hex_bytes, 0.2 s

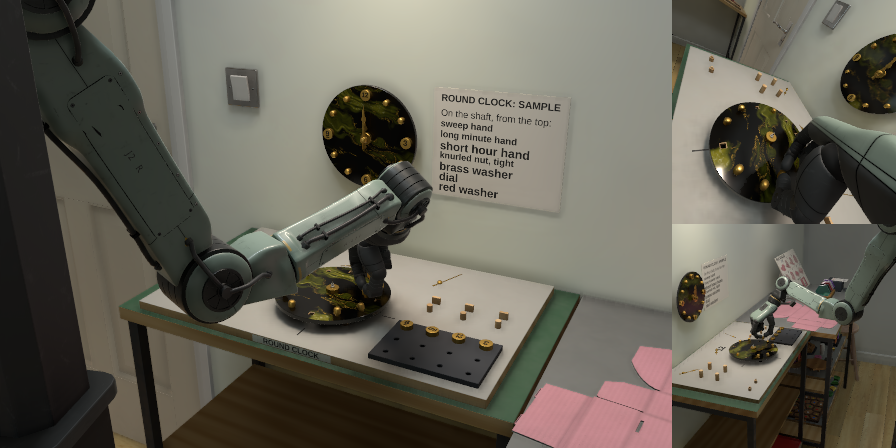R 42 599 1152, 0 100 0, -28 0 96, 0, tips 22 42 129, 25 68 131, 8 53 78, -13 50 70. Base. Camera 1517, -1 38 93, 100 2 0

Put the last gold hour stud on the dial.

863A31808800800800FFE800800800800800800800800800800800800800800800
